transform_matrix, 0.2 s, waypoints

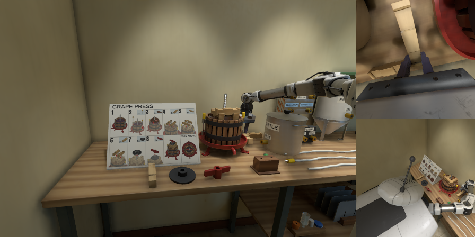R 860 -21 51, 1 5 -100, 2 100 5, 27. Base. Camera -55 523 407, 96 -14 -26, -14 -99 1
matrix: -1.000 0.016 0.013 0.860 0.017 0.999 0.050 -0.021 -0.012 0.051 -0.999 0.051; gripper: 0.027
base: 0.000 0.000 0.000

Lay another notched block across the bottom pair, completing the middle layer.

matrix: -1.000 0.016 0.011 0.861 0.017 0.999 0.051 -0.029 -0.010 0.051 -0.999 0.108; gripper: 0.000
